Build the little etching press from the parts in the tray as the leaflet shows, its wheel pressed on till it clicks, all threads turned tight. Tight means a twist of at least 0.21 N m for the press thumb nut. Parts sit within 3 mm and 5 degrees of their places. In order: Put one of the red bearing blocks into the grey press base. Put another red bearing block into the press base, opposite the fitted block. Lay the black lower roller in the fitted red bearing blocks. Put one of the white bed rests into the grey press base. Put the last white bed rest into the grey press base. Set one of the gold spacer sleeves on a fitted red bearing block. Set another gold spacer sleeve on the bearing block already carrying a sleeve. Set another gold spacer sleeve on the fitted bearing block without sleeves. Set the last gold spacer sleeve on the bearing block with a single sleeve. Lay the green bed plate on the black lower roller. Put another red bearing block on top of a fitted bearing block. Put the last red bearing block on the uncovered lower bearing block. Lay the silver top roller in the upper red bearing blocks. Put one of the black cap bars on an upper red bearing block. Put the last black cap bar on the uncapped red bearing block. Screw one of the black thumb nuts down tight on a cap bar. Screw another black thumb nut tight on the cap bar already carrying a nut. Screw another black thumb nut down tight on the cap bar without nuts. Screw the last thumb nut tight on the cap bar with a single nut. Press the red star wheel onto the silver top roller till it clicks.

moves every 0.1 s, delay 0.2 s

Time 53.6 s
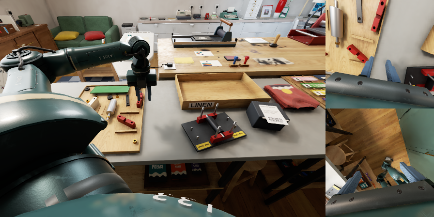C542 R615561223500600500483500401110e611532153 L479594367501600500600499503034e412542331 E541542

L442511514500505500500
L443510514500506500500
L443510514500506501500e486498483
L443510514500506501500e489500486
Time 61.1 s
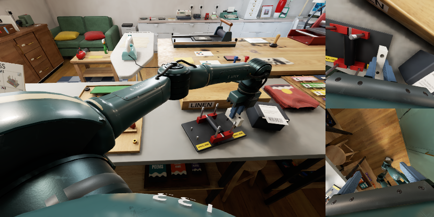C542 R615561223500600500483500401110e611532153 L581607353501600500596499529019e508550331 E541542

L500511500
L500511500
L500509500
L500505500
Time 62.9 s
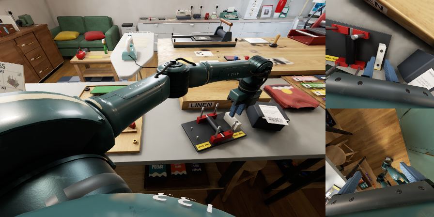C542 R615561223500600500483500401110e611532153 L581601353502600500596498529027e507547332 E541542

L454478504500491501500
L443493505499489501500
L439500505499488501500
L438501504499488501500
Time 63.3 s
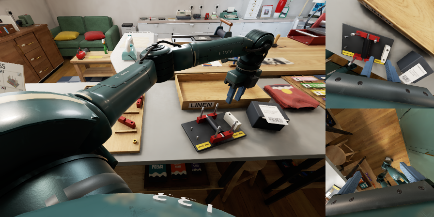C542 R615561223500600500483500401110e611532153 L569585354502600501593498537034e494541341 E541542

L438501504500488501500
L438502504500488501500
L437503504499488501500
L437505504499488501500
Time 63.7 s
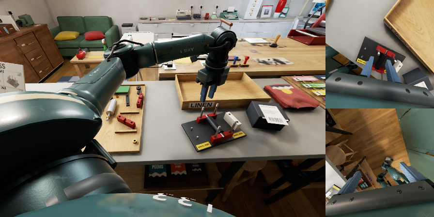C542 R615561223500600500483500401110e611532153 L542585356501600501585498553034e467543348 E541542

L438508504499487501500e443498490
L439510504499487501500
L439510504500488501500
L438510504500488501500
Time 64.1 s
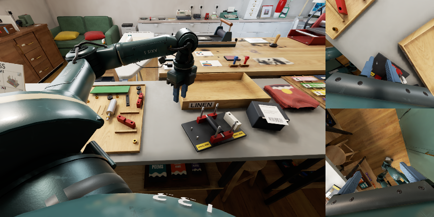C542 R615561223500600500483500401110e611532153 L516587358501600500574499568034e442543346 E541542

L438510504500488501500
L439510504500488500500
L439510504500488500500
L439510504500488501500
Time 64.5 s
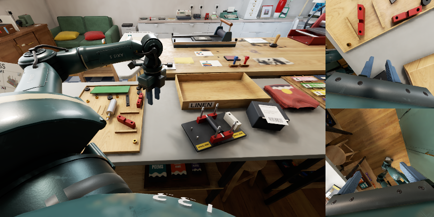C542 R615561223500600500483500401110e611532153 L490591360500600500560500580034e418542336 E541542

L439510503500489501500
L439509503500489500500
L439509504500488500500e475494465
L439510504500488501500
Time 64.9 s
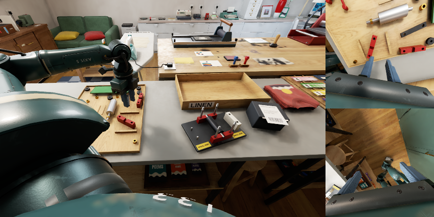C542 R615561223500600500483500401110e611532153 L463596362500600500545500589034e401539320 E541542

L439510504500488501500
L439510503500488501500
L440509503500488500500
L440509503500488500500e492497480
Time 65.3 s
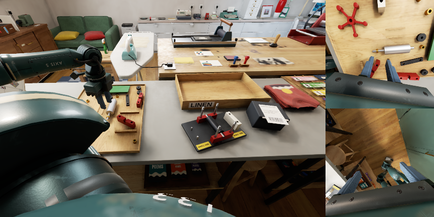C542 R615561223500600500483500401110e611532153 L437600365500600500528500596034e391535305 E541542

L440509503501488501500e494501485
L443509503501489501500e496501490
L454508502500491500500e498500494
L468505501500494500500e499500497
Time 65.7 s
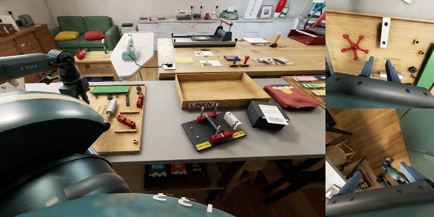C542 R615561223500600500483500401110e611532153 L411605367500600500510500599034e388534297 E541542

L484502501500497501500e500500500
L495500501e500500500
hold
hold
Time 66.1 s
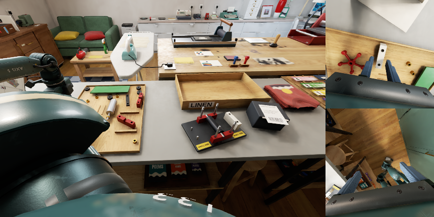C542 R615561223500600500483500401110e611532153 L397607368500600500501500600034e387534295 E541542

L501513501500499500500
L501523502501498499500
L500523502
L500516501
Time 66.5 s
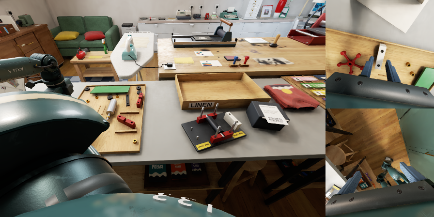C542 R615561224500600500483500401110e611532153 L397609368500600500500500600034e387534296 E541542

L501508500
hold
hold
L500500500500500500480
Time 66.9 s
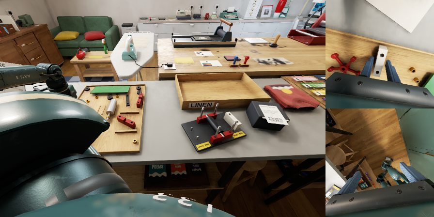C542 R615561223500600500483500401110e611532153 L397617368501600500499500600034e388535298 E541542

hold
L500500500
hold
hold
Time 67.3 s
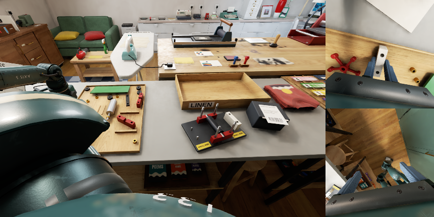C542 R615561223500600500483500401110e611532153 L397617368501600500499500600020e388535298 E541542

L500500500500500500493
L500500500500500500504
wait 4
L500485500
L502468500e497498491
L508457498500501500500e497496491
L517456497500504500500e498495493
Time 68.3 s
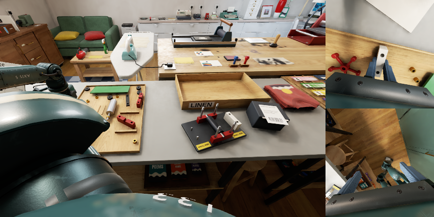C542 R615561223500600500483500401110e611532153 L397614368501600500499500600019e388534297 E541542

L534469494499509500500e499495495
L549484491499513500500e500499500
L557493490499515500500e502501507
L559495490500516500500e504502512
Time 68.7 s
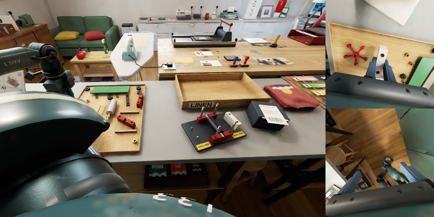C542 R615561223500600500483500401110e611532153 L405598367500600501506499600019e387533294 E541542

L559496489500516499500e506502516
L559495489499515499500e507506520
L559495490499515499500
L559496490500516500500
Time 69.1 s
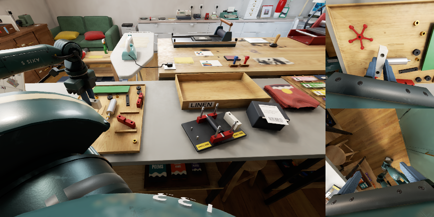C542 R615561223500600500483500401110e611532153 L430594361500600501529500596019e388533298 E541542

L558496489500516500500
L559495489500515500500
L559495489499515499500
L559495489499515499500
